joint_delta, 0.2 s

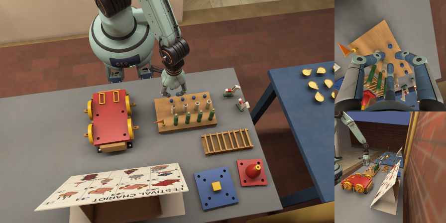R joints -29 17 123 -8 33 -84, 327 190 107, -1 0 -100, -50 87 0, 27, tips 0 -21 146, 18 11 147, -19 11 147. Torso joints 261. Base. Camera 854 90 968, -45 7 -89, 16 99 -1

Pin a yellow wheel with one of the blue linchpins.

R500532502493467508501t500500500i500500500m500500500
